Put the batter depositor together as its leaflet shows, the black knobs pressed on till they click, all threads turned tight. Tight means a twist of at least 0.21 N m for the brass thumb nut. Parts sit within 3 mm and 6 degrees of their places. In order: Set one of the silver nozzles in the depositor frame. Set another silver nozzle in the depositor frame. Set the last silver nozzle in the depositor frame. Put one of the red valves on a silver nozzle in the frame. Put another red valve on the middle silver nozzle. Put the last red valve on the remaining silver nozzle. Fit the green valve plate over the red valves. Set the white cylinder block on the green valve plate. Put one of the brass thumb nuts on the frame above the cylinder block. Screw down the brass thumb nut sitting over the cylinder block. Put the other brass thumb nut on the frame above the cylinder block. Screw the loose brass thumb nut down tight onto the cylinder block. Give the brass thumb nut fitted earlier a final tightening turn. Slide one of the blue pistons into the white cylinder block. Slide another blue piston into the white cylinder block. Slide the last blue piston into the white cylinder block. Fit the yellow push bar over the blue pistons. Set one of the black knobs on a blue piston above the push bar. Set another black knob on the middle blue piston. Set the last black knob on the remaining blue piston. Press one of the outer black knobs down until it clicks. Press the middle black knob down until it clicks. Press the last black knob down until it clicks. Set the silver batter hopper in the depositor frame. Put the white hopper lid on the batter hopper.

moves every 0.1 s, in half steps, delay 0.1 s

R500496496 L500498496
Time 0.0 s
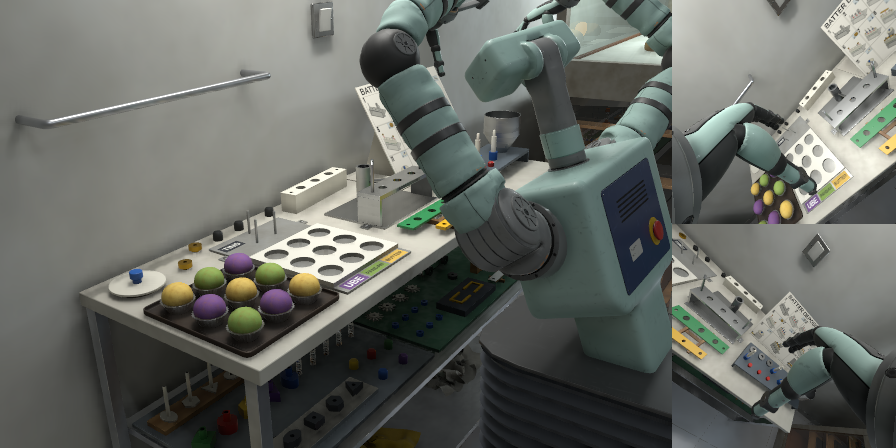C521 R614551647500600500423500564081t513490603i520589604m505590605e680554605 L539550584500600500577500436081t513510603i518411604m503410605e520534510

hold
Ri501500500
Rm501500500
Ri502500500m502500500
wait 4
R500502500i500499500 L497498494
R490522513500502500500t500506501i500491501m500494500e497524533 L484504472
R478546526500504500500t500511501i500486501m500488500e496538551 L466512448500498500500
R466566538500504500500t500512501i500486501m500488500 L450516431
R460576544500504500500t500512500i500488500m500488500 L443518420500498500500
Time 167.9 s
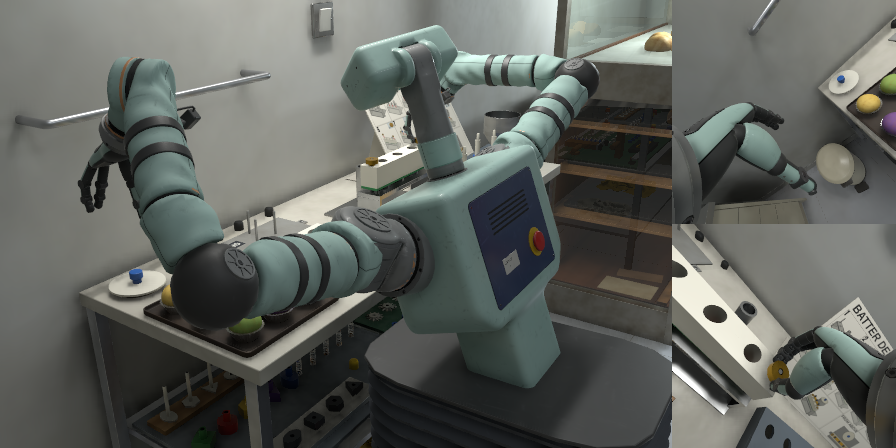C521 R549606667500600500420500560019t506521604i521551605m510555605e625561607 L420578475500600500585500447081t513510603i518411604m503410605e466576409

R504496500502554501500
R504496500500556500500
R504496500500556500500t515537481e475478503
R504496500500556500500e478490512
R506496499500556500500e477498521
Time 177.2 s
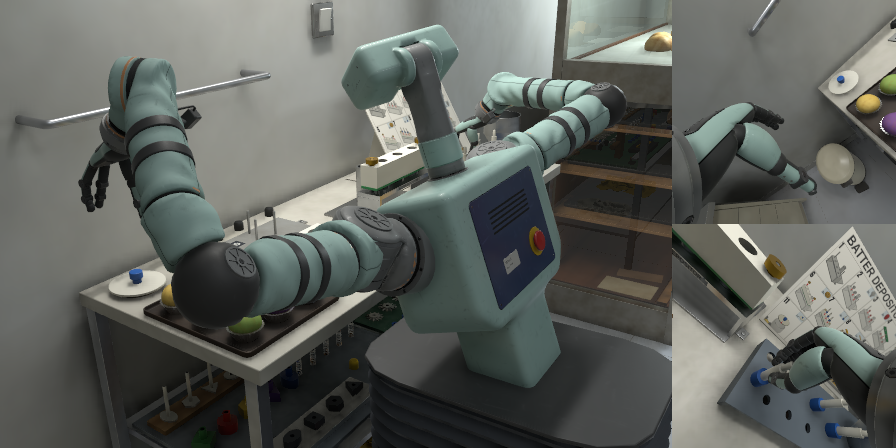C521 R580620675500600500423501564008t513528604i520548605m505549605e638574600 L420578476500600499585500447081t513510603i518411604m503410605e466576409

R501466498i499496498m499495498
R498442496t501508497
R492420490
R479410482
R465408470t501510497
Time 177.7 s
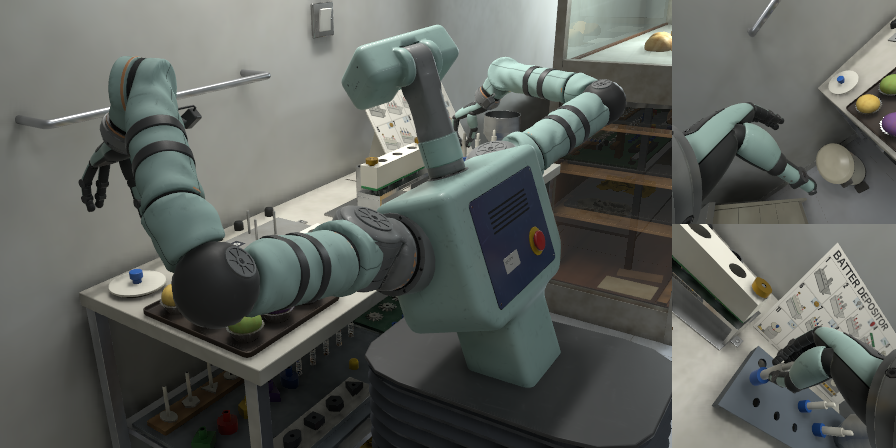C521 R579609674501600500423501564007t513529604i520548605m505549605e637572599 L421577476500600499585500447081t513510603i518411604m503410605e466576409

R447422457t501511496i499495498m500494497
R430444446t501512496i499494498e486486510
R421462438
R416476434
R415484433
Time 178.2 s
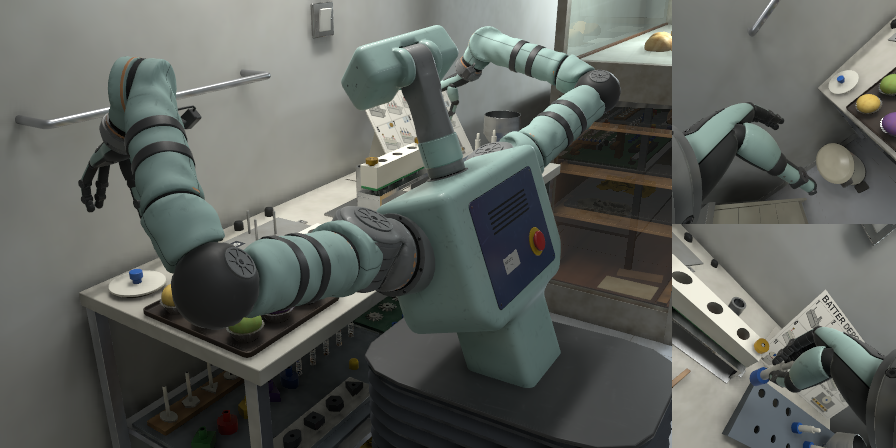C521 R563591662501600500423501564006t513530604i520548605m505549605e634567601 L420578476500600499585500447081t513510603i518411604m503410605e466576409

R415486433
R413486432e464496546
R413488432e453506558
R420494436
R424502441
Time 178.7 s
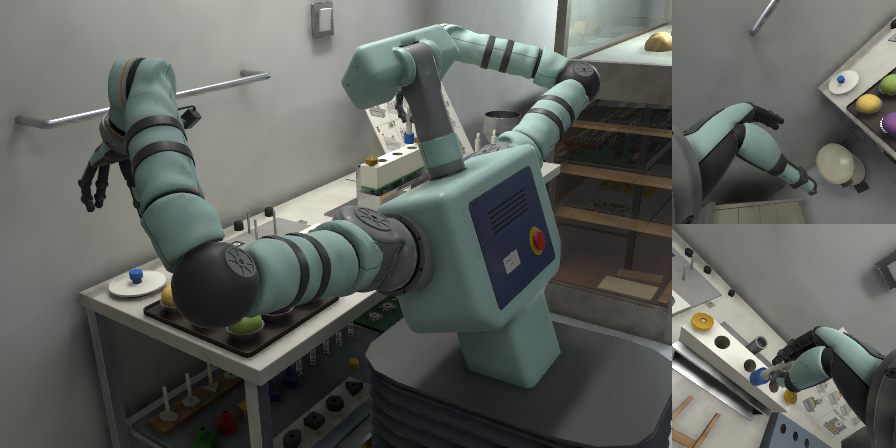C521 R539587643501600500423501564006t513530604i520548605m505549605e625564610 L420578476500600499585500447081t513510603i518411604m503410605e466576409

R439514454
R463526469
R483524482
hold
Rt499507498i499496499m500496498
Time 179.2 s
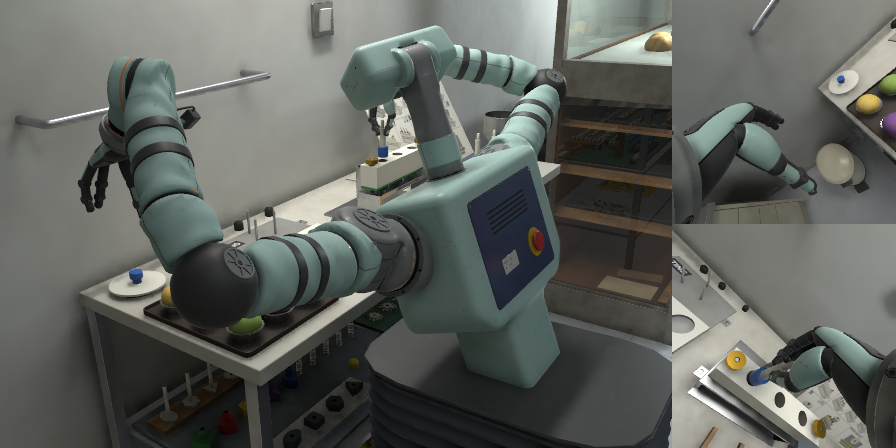C521 R524592633501600500423501564006t513530604i520548605m505549605e614569622 L420578476500600499585500447081t513510603i518411604m503410605e466577409

R503498499
hold
hold
hold
hold
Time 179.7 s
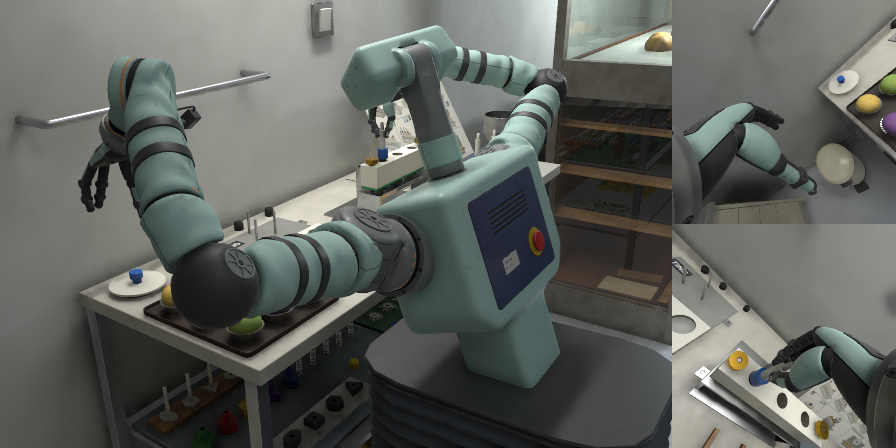C521 R524593632501600500423501564007t512529604i520548605m505549605e614569622 L420578476500600499585500447081t513510603i518411604m503410605e466577409

R502500501502500501500
R502504501506500502500
R501506498
R503506499502500501500
R503508499
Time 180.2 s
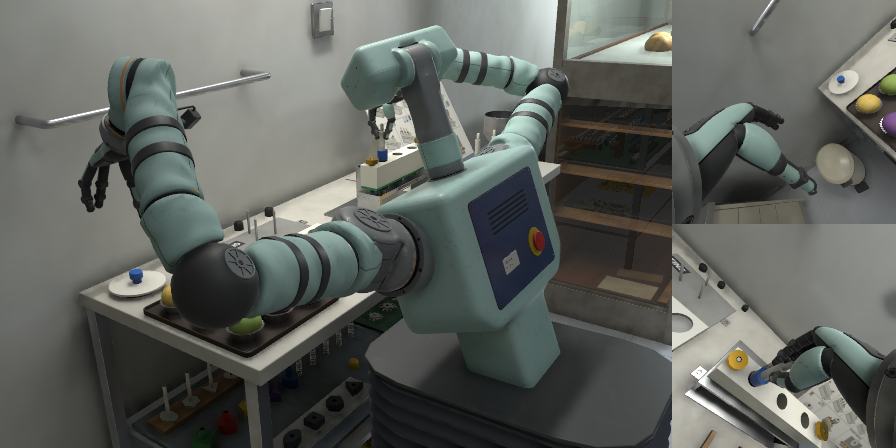C521 R524594633500600502423499564007t512529604i520548605m505549605e615568621 L420578476500600500585500447081t513510603i518411604m503410605e466577409

R503508499
R503508499
R503508499
R501506498
R503508499
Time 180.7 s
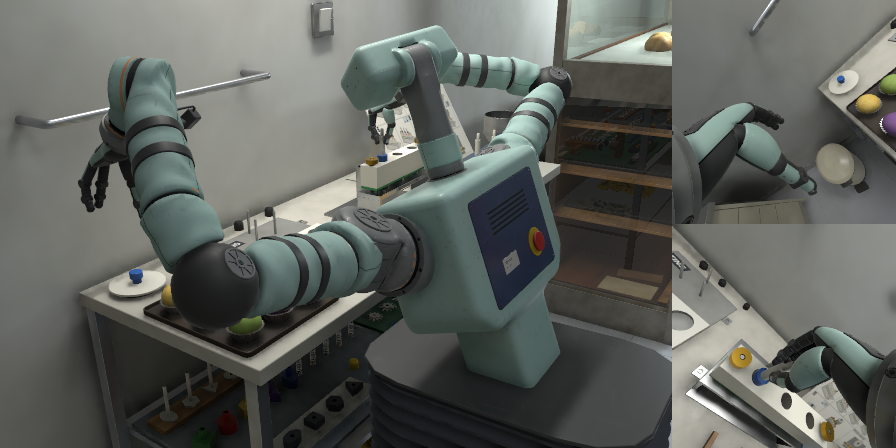C521 R524597633500600502423498564007t512529604i520548605m505549605e616567620 L420578476500600499585500447081t513510603i518411604m503410605e466577409

R503508499
R503508499
R503508499
R501508498
R501508498
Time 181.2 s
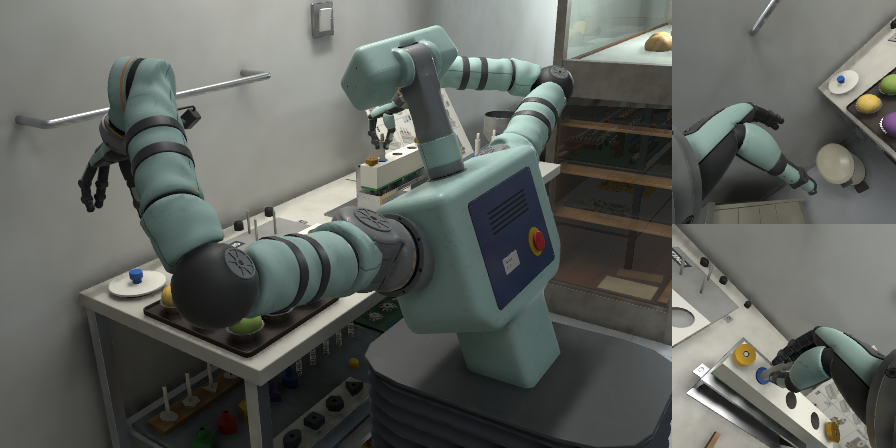C521 R524600633500600502423498564007t512529604i520548605m505549605e617567619 L420578476500600500585500447081t513510603i518411604m503410605e466577409

R503508499
R503506499
R503506499
R503508499
R503508499
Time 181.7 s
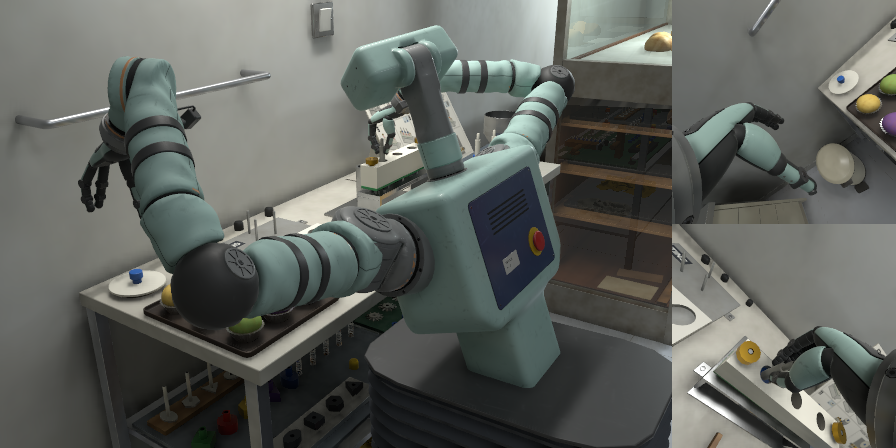C521 R524603633500600502423498564007t512529604i520548605m505549605e617567619 L420578476500600500585500447081t513510603i518411604m503410605e466577409

R503508499
R501506498
R501502498t501508497
hold
hold
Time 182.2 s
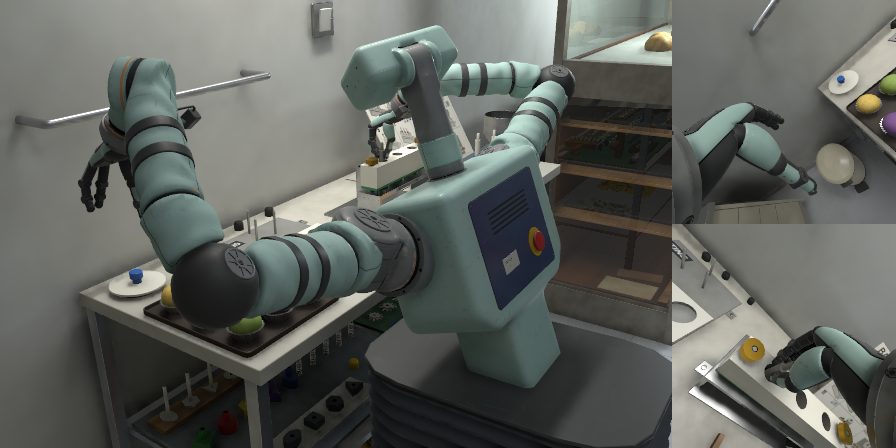C521 R524605633500600502423498564007t512529604i520548605m505549605e617566618 L420578476500600500585500447081t513510603i518411604m503410605e466576409

hold
R503500499t501508498
Rt500503499i500499499m500498499
Rt500499500i500501500m500501500
Rt500499500
Rt500498500i500502500m500502500
R503498499t500498500i500503500m500502500
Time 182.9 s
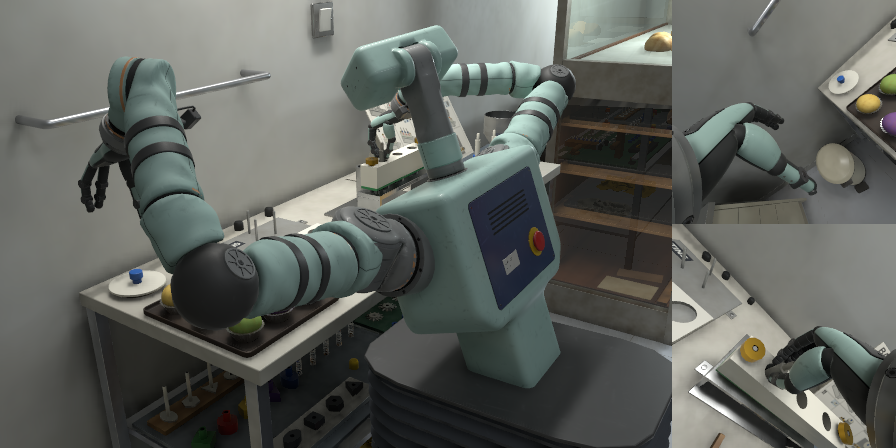C521 R524605633500600502423498564010t512527604i520549605m505550605e617566618 L420578476500600500585500447081t513510603i518411604m503410605e466576409

R503494499t500496500i500504500m500504500
R503488499t500493500i500509500m500508500
R503474499
R503458499
R503452499
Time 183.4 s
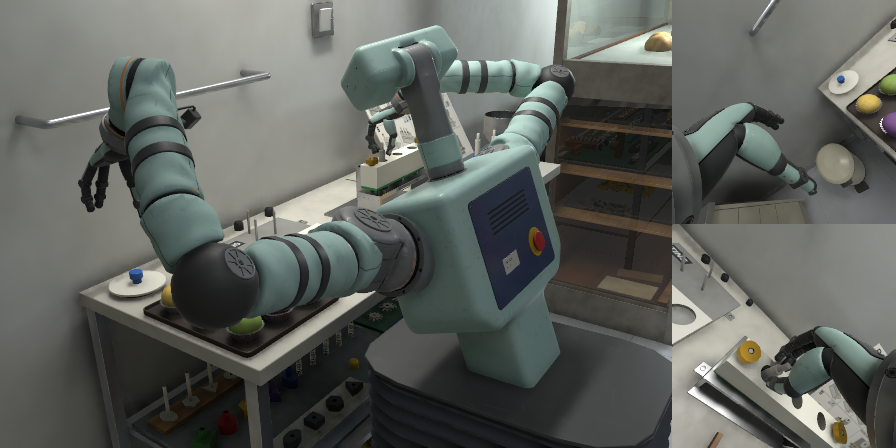C521 R524601633500600502423498564025t512521604i520558605m505558605e617566618 L420578476500600500585500447081t513510603i518411604m503410605e466577409

R507454504
R528466527500504500500e514492485
R551480550500510500500m500501500e535480461
R566494564500512500500e541480450
R570504569500514500500e535486456
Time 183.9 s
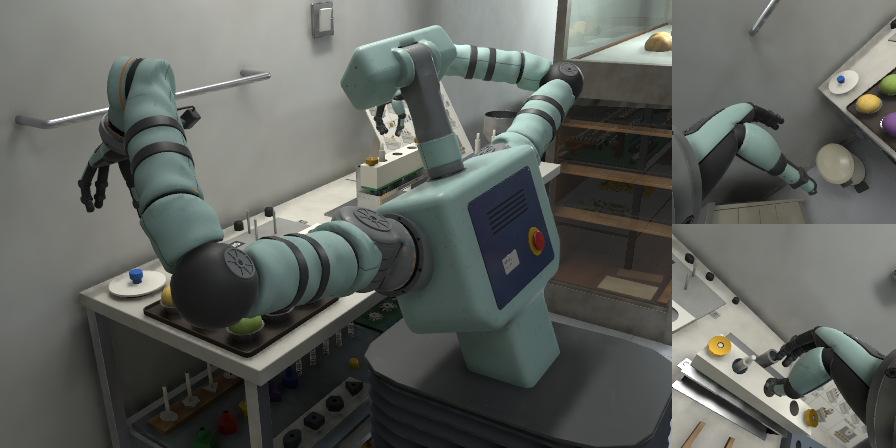C521 R531593640500600502426499567027t512520604i520559605m505559605e620565615 L420578476500600500585500447081t513510603i518411604m503410605e466576409

R571510571500516500500e527494465
R571512574500516500500e522498474
R572512573500516500500e516500482
R571510571501514498500
R571510571501514498500
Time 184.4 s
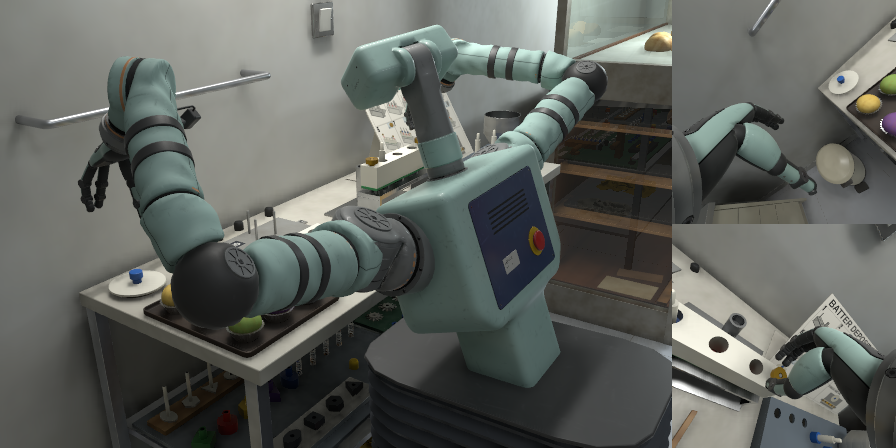C521 R551596661499600501436499577027t512520604i520559605m505560605e629563604 L420578476500600500585500447081t513510603i518411604m503410605e466576409

R571512571500516500500
R571512571501516498500
R569510570501516498500
R569510570500516500500e493514519
R571512571500516500500
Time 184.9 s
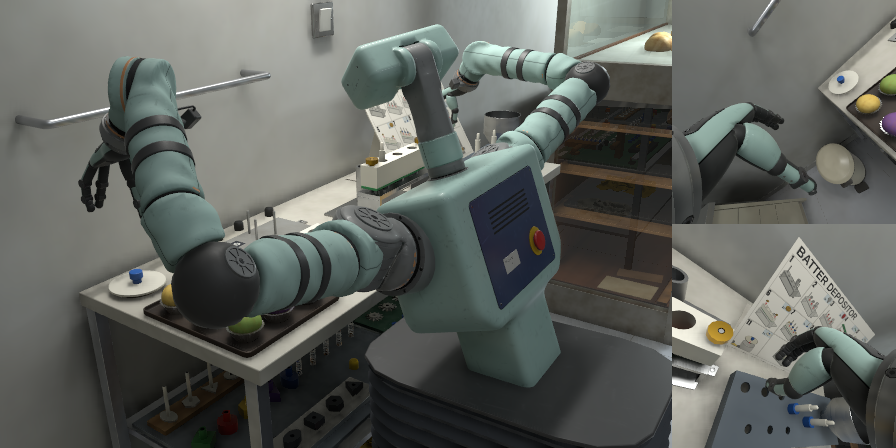C521 R570600681499600500448499585027t512520604i520559605m505560605e630563604 L420578476500600500585500447081t513510603i518411604m503410605e466576409

R568512572501514498500
R568510572501514498500
R566514568501516498500
R562518563501514498500
R549522550501510498500
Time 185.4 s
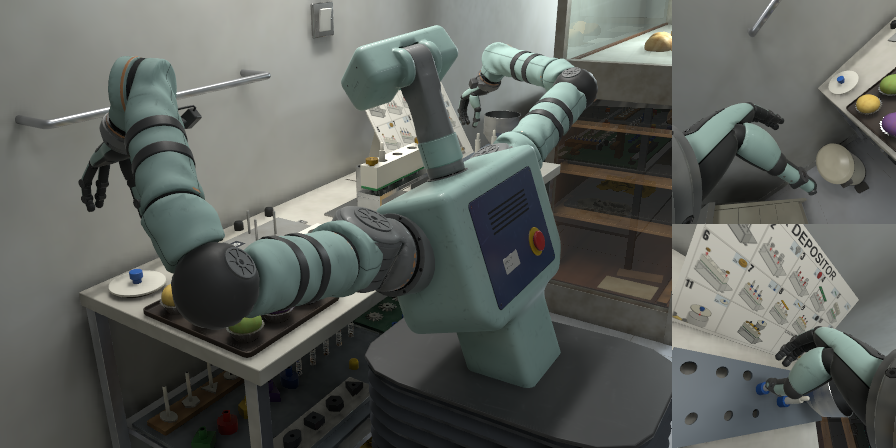C521 R589604701499600500460500592027t512520604i520559605m505560605e626567611 L420577476500600500585500447081t513510603i518411604m503410605e466576409

R534524536501508498500
R519514519
hold
hold
R499496497
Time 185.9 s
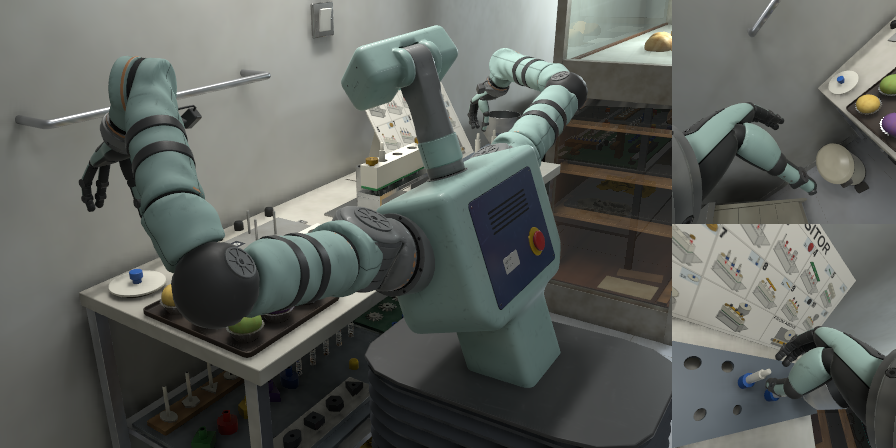C521 R596609708500600500464500593027t512520604i520559605m505560605e623570616 L421577476500600499585500447081t513510603i518411604m503410605e466576409

hold
hold
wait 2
R498496496
hold
hold
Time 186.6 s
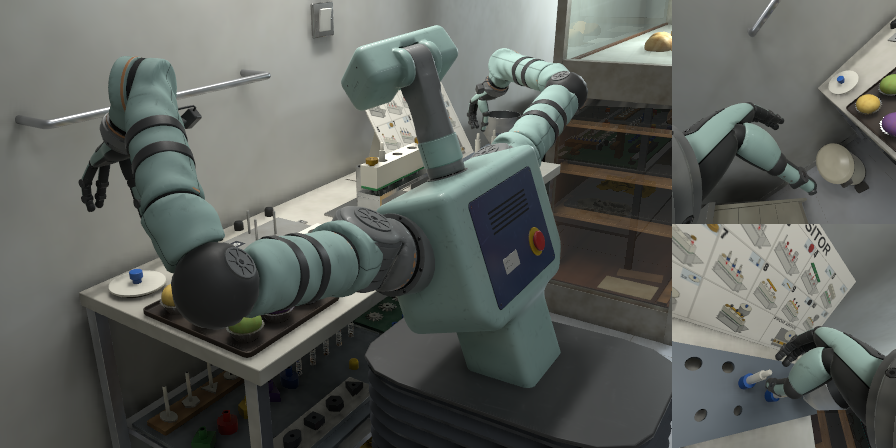C521 R595609708500600500464500593027t512520604i520559605m505560605e623570616 L420577476500600499585500447081t513510603i518411604m503410605e466576409

hold
R501510498
R501526498
R499536497
R499538497
R502532497499502502500
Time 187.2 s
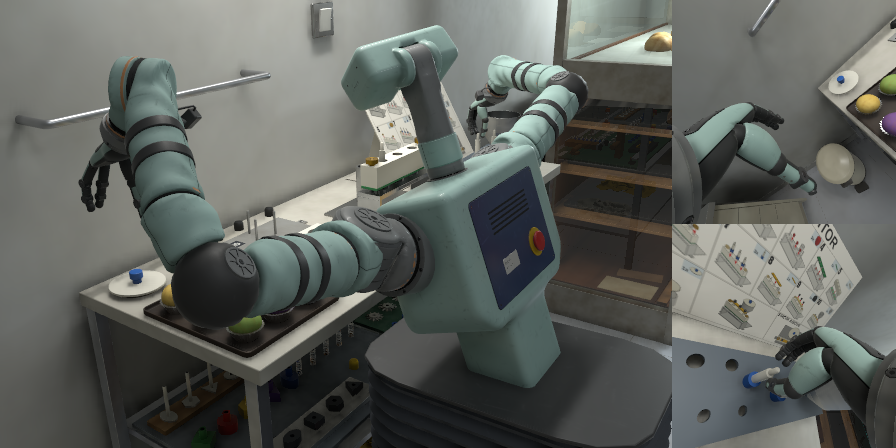C521 R595615708500600500464500593027t512520604i520559605m505560605e623570615 L420577476500600499585500447081t513510603i518411604m503410605e466576409

R502522497
R499510497
hold
R501496498
hold
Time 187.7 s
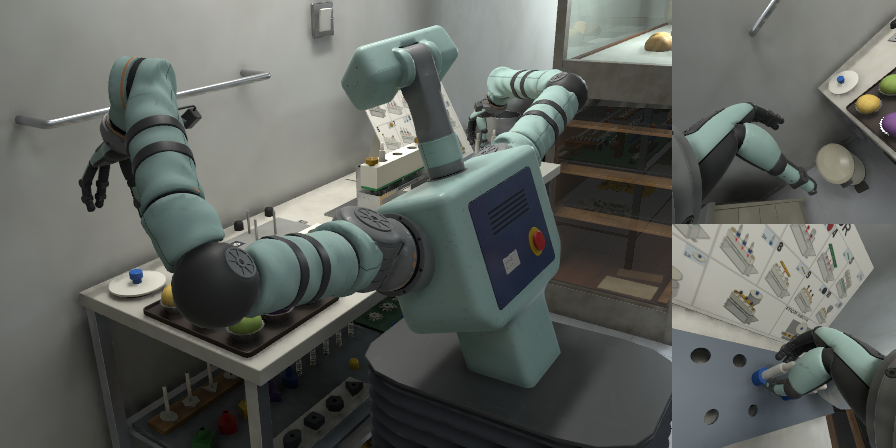C521 R595620707500600499465501594027t512520604i520559605m505560605e623570616 L420577476500600499585500447081t513510603i518411604m503410605e466576409

hold
hold
Rt500504500i500496500m500496500
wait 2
Rt500503500i500496500m500496500
Rt500503500i500496500m500496500
Rm500496500
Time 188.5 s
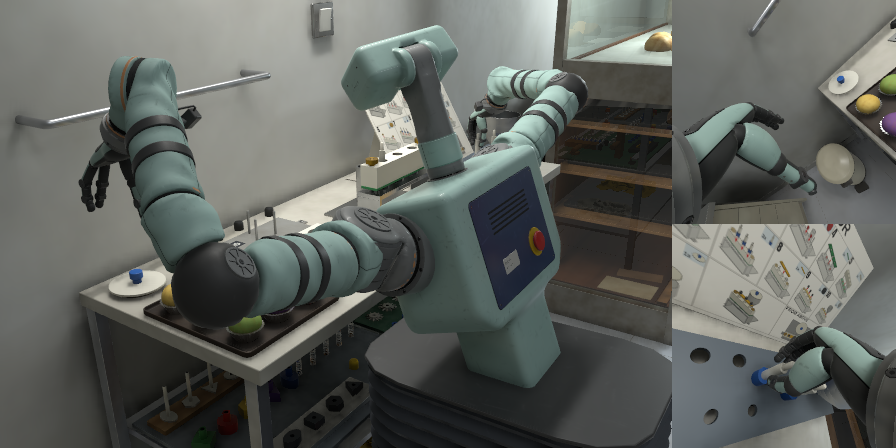C521 R595620707500600499465500594018t512524604i520554605m505555605e623570616 L420577476500600499585500447081t513510603i518411604m503410605e466576409

Rt500503500i500496500m500496500
Rt500503500i500496500m500496500
Ri500496500m500496500
Rt500503500i500496500m500496500
Rt500498500i500496500m500501500
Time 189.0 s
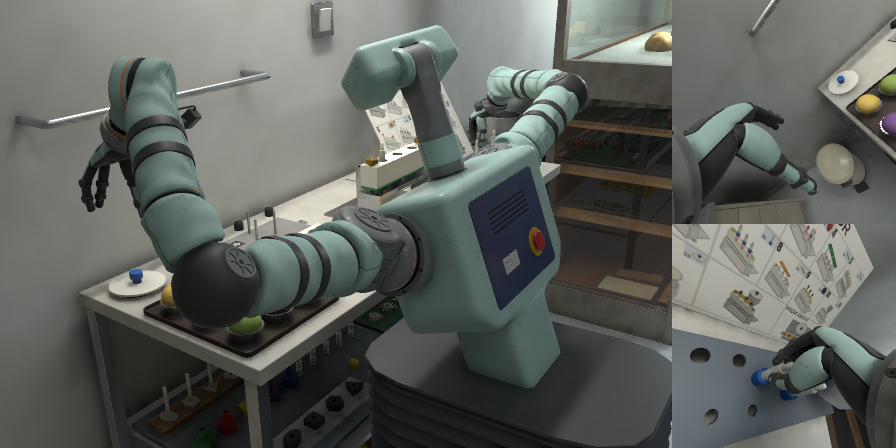C521 R595620707500600499465500594010t513527604i520549605m505550605e623570616 L420577476500600499585500447081t513510603i518411604m503410605e466576409

Ri500495500
Rt500504499i500499499m500498499
Rt501510498i499498499m500495499
Rt501509498
Rt501508498i499498499m500495498
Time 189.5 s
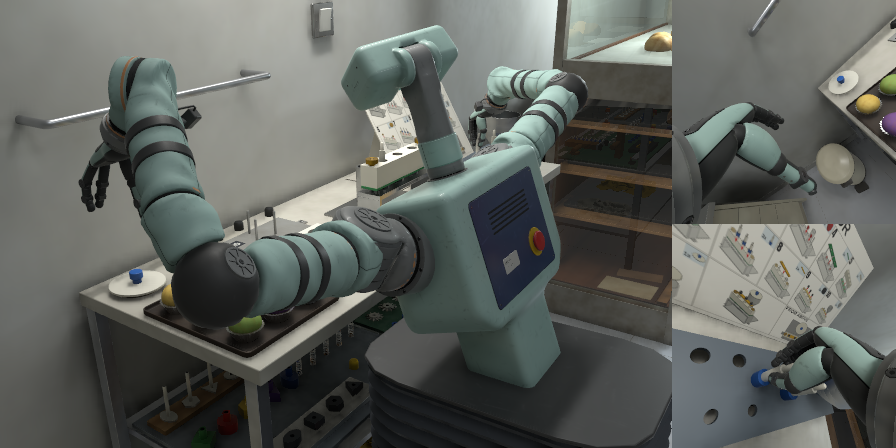C521 R595620707500600499465500594007t513528604i520546605m505549605e623570616 L420577476500600499585500447081t513510603i518411604m503410605e466576409

R499486497i499496498
R499466497t500508498m500494497
R493446488500498500500
R480430475500496500500
R464428460500494500500
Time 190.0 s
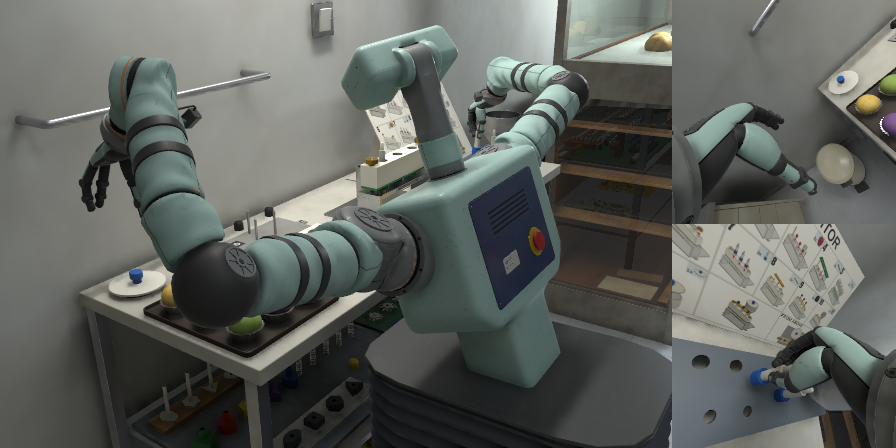C521 R594612706500600499464501593006t513528604i519545604m505549605e623570615 L421577476500600499585500447081t513510603i518411604m503410605e466576409

R449434446500490500500e515490481
R441442436500488500500t500511496m500493497e516492479
R437452431500488500500t500512496
R431460430499488502500i499496499m499492497
R429462429499488502500
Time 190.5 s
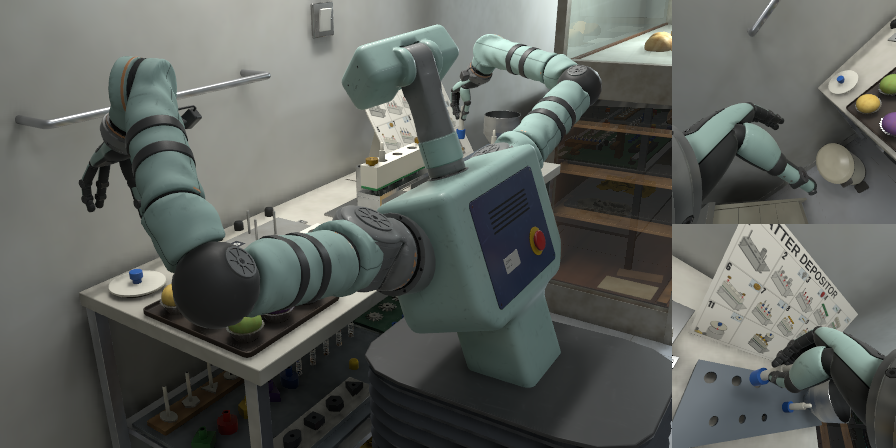C521 R578597690500600500456500590006t513529604i519545604m506549605e627566609 L421578476500600499585500447081t513510603i518411604m503410605e466576409

R430462427499488502500
R432462428497488501500t499512496m500492496
R432462428497488501500
R430462427498486503500e488500511
R430462427498486503500e485502519
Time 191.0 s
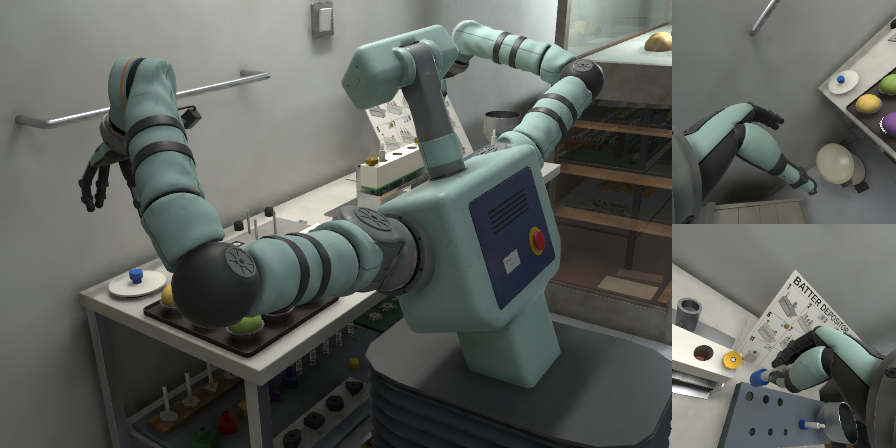C521 R559587671501600500446500584006t513529604i519545605m505549605e627562606 L420578476500600499585500447081t513510603i518411604m503410605e466576409

R432462428497488501500e478500526
R432470428497488501500
R429486426499488502500
R438512437499490502500
R456542453499492502500
